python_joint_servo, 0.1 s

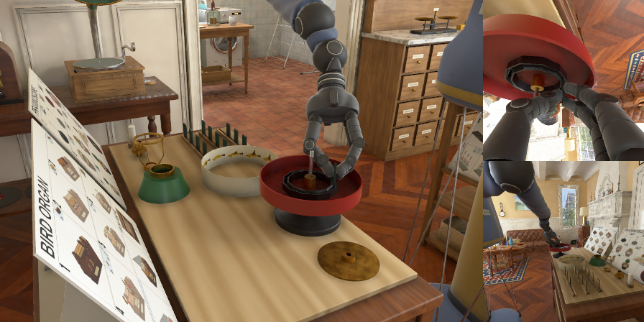R joints 91 38 -106 126 -33 -20 12, 642 88 132, 26 64 -73, -90 43 6, 0, tips 0 -11 176, 15 9 178, -15 10 178. Torso joints 736. Camera 1069 731 493, -30 -86 -42, -94 33 0
arm.servo_j([1.581, 0.668, -1.854, 2.207, -0.583, -0.343, 0.215])
arm.gripper.move(0.000)
arm.move_thumb(0.000, -0.011, 0.176)
arm.move_index(0.015, 0.009, 0.178)
arm.move_middle(-0.015, 0.010, 0.178)
torso.move(0.736)

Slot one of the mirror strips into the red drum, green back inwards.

arm.move_thumb(0.000, -0.013, 0.176)
arm.move_index(0.015, 0.012, 0.178)
arm.move_middle(-0.015, 0.012, 0.178)
